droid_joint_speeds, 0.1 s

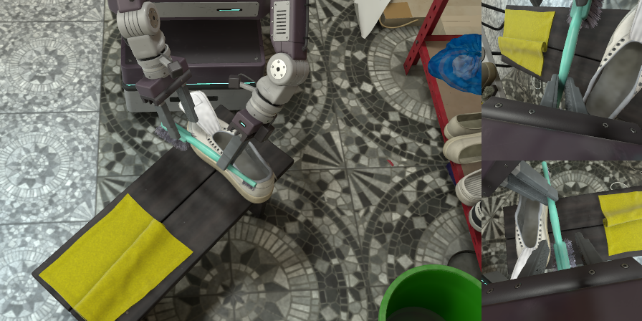R joints -11 26 105 31 28 117, 516 -37 185, 36 31 -88, 74 -66 7, 50. L joints -2 45 84 46 39 13, 588 55 142, 33 -46 -83, -60 57 -55, 14. Torso joints 73. Camera 1273 -50 1332, -50 10 -86, 8 99 7

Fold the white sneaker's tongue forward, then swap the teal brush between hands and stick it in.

[0.19, -0.22, 0.13, 0.02, 0.15, -0.16, 0.54, 0.17, -0.05, -0.18, -0.29, 0.11, -0.09, 1.00, 0.000]
